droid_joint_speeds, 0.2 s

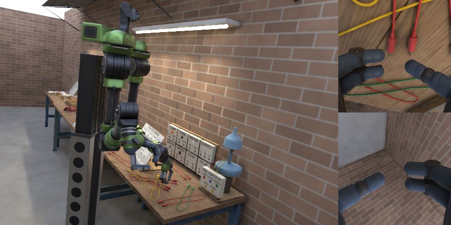R joints 59 -4 139 1 -104 -91, 359 -507 419, 76 1 -65, 47 69 55, 24, tips 0 -21 129, 12 20 130, -12 20 130. L joints -36 -11 88 -44 -83 -64, 382 113 58, 18 -2 -98, 36 93 5, 24, tips 0 21 130, 12 -20 131, -12 -20 131. Torso joints 822. Base. Camera 482 -1423 808, -10 98 -19, 98 12 13

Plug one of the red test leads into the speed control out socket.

[0.00, 0.00, 0.00, 0.00, 0.00, 0.00, 0.81, 0.000, 0.000, 0.000, 0.000, 0.000, 0.000, 0.000, 0.000, 0.000, 0.03, 0.05, -0.20, 0.06, 0.17, 0.09, 0.86, 0.000, -0.019, -0.006, 0.000, 0.019, -0.003, 0.000, 0.019, -0.003, 0.000, 0.000, 0.000, 0.00]
